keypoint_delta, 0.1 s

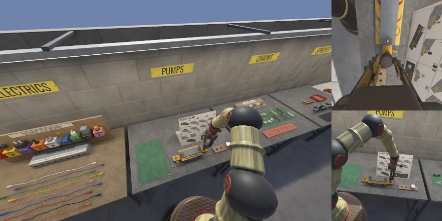R 373 920 519, 0 100 -1, -38 1 93, 40. Base. Camera 1058, 0 69 72, 100 0 0

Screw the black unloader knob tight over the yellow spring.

R499508499497500511504499494 B500500500
